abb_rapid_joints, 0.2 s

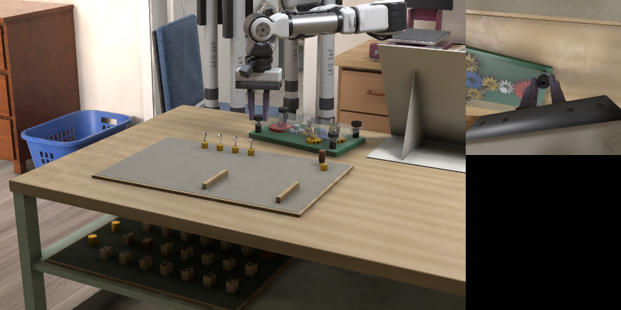R joints -20 98 88 115 -99 -88 -65, 584 -276 62, 0 0 -100, -51 -86 0, 23. Torso joints 615. Base. Camera 2339 -992 604, -89 33 -32, 35 94 -1
MoveAbsJ [-19.6,98.5,87.6,115.5,-98.7,-88.4,-65.0], vmax, fine, tool0;
g_MoveTo 23.1;
Set_torso [615.1];
Set_base [0.0,0.0,0.0];

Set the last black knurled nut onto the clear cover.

MoveAbsJ [-19.4,97.7,86.9,115.4,-98.3,-89.9,-36.2], vmax, fine, tool0;
g_MoveTo 0.1;
Set_torso [612.2];
Set_base [-0.2,0.0,0.0];
